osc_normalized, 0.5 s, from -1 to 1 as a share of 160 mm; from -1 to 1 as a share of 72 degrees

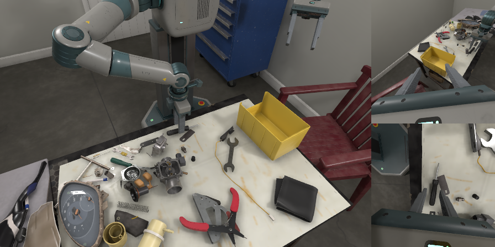R 481 -246 34, 0 0 -100, 100 -9 0, 42. L 532 248 315, 54 -55 -64, -71 -70 0, 80. Camera 1120 -538 815, -60 30 -74, 44 90 1

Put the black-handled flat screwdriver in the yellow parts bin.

[0.010, -0.017, -0.084, 0.005, -0.001, -0.001, 0.35, 0.000, 0.000, 0.000, 0.000, 0.000, 0.000, -0.25]
